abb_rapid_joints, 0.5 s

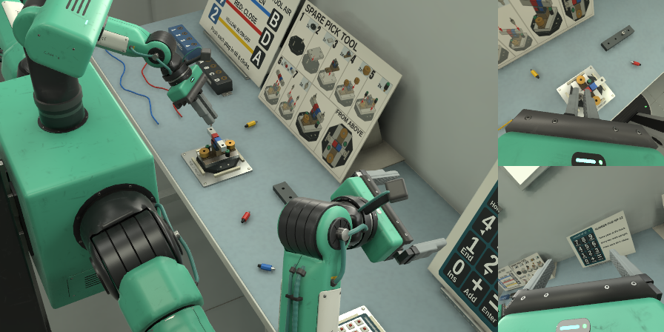R joints 11 65 44 138 80 -87 -135, 435 -424 1360, 90 18 -40, 4 -94 -34, 110. L joints 72 91 -92 125 -92 40 -16, 466 378 1000, 39 -41 -82, -72 -70 0, 10. Torso joints 726. Base. Camera -127 -1052 2125, 34 69 -64, 89 -45 -2
T_ROB_R: MoveAbsJ [11.4,64.9,44.4,137.6,80.2,-87.3,-135.1], vmax, fine, tool0;
T_ROB_R: g_MoveTo 110.0;
T_ROB_L: MoveAbsJ [72.1,91.0,-92.0,124.6,-92.1,39.8,-15.9], vmax, fine, tool0;
T_ROB_L: g_MoveTo 10.2;
Set_torso [725.8];
Set_base [0.0,0.0,0.0];

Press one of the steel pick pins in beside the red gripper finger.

T_ROB_R: MoveAbsJ [11.4,64.9,44.5,137.6,80.2,-87.3,-135.1], vmax, fine, tool0;
T_ROB_L: MoveAbsJ [71.8,91.1,-92.3,124.4,-92.1,39.4,-16.3], vmax, fine, tool0;
T_ROB_L: g_MoveTo 0.0;
Set_base [0.0,-0.2,0.0];
